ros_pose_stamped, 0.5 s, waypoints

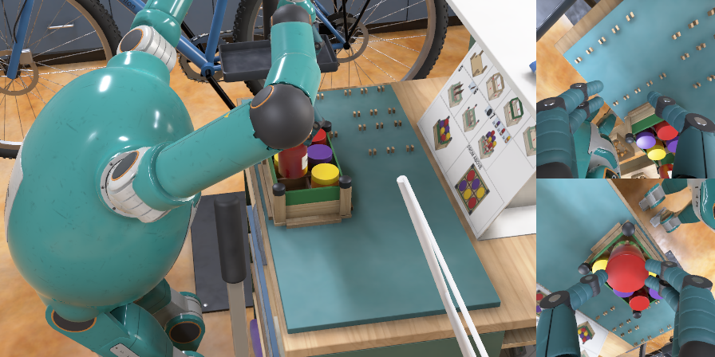R 350 -69 1088, 0 1 -100, -80 60 1, 45, tips 0 -31 145, 12 31 146, -12 31 146. L 410 260 1073, 0 0 -100, 80 -60 -1, 55, tips 0 36 145, 12 -36 146, -12 -36 146. Base. Camera 178 -1278 1935, 8 78 -62, 99 -13 -4
right_pose: {position: {x: 0.3500, y: -0.0691, z: 1.0876}, orientation: {x: -0.445, y: 0.896, z: 0.004, w: 0.001}}
right_gripper: {position: 0.0450}
right_thumb: {thumb_x: 0.0000, thumb_y: -0.0308, thumb_z: 0.1449}
right_index: {index_x: 0.0115, index_y: 0.0312, index_z: 0.1463}
right_middle: {middle_x: -0.0115, middle_y: 0.0315, middle_z: 0.1463}
left_pose: {position: {x: 0.4095, y: 0.2602, z: 1.0730}, orientation: {x: -0.896, y: -0.445, z: 0.001, w: 0.002}}
left_gripper: {position: 0.0550}
left_thumb: {thumb_x: 0.0000, thumb_y: 0.0364, thumb_z: 0.1451}
left_index: {index_x: 0.0115, index_y: -0.0355, index_z: 0.1463}
left_middle: {middle_x: -0.0115, middle_y: -0.0359, middle_z: 0.1463}
base: {forward: 0.0000, left: 0.0000, turn_left: 0.000}

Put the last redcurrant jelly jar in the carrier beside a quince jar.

right_pose: {position: {x: 0.3495, y: -0.0680, z: 1.0442}, orientation: {x: -0.445, y: 0.896, z: 0.004, w: 0.000}}
right_gripper: {position: 0.0304}
right_thumb: {thumb_x: 0.0000, thumb_y: -0.0011, thumb_z: 0.1340}
right_index: {index_x: 0.0115, index_y: 0.0065, index_z: 0.1393}
right_middle: {middle_x: -0.0115, middle_y: 0.0068, middle_z: 0.1393}
left_pose: {position: {x: 0.4095, y: 0.2602, z: 1.0729}, orientation: {x: -0.895, y: -0.445, z: 0.001, w: 0.002}}
left_gripper: {position: 0.0552}
left_thumb: {thumb_x: 0.0000, thumb_y: 0.0365, thumb_z: 0.1451}
left_index: {index_x: 0.0115, index_y: -0.0355, index_z: 0.1464}
left_middle: {middle_x: -0.0115, middle_y: -0.0363, middle_z: 0.1463}
base: {forward: 0.0000, left: 0.0002, turn_left: 0.000}
